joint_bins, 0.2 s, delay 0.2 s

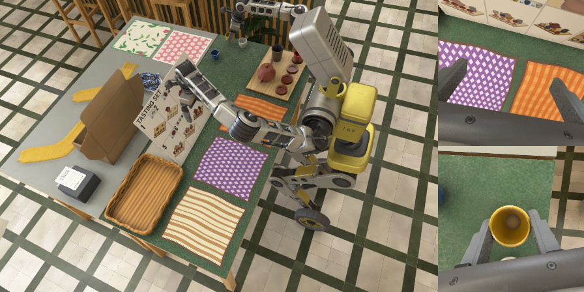R joints 100 41 -106 43 108 -68 -16, 648 -392 51, 36 11 -93, 28 -96 0, 46. L joints 131 29 -122 64 125 -98 27, 520 238 220, 0 0 -100, 0 -100 0, 110. Torso joints 238. Base. Camera 34 868 1186, 29 -44 -85, -91 -40 -10

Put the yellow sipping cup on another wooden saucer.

141 141 129 154 122 122 136 100 128 128 128 128 128 128 128 255 128 128 128 128
